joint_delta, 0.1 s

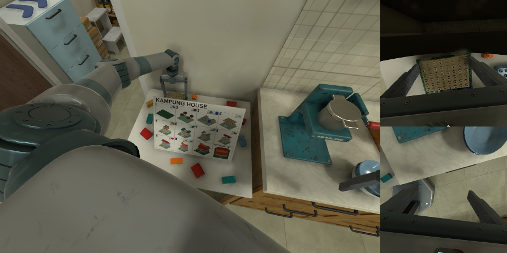R joints 122 65 -136 131 89 -69 61, 443 -359 311, 0 0 -100, 0 -100 0, 128. L joints 52 46 -65 54 71 -72 35, 654 525 45, 0 0 -100, 49 -87 0, 128. Torso joints 829. Base. Head 34 58. Camera 112 39 799, 43 30 -85, 56 -83 0

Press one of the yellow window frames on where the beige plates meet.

L503508502515500491514500 B500500500
